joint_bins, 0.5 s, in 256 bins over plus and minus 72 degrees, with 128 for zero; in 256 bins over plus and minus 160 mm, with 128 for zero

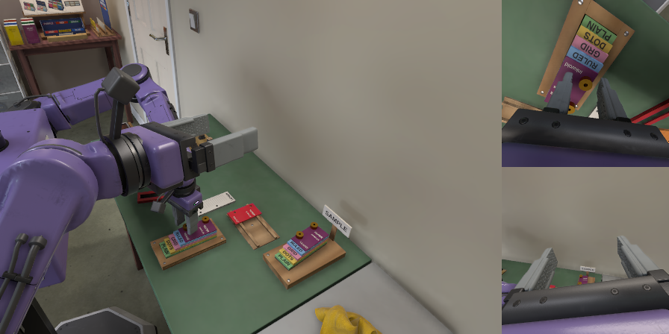R joints 116 100 116 134 78 57 0, 427 -296 488, 93 36 -7, 36 -91 20, 94. L joints 105 14 75 103 75 91 -92, 401 -35 63, 0 0 -100, -48 88 0, 40. Torso joints 665. Base. Camera 312 -662 708, 32 74 -59, 93 -37 4

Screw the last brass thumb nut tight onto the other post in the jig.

128 128 128 128 128 128 128 255 137 135 135 129 127 127 125 108 128 128 128 128
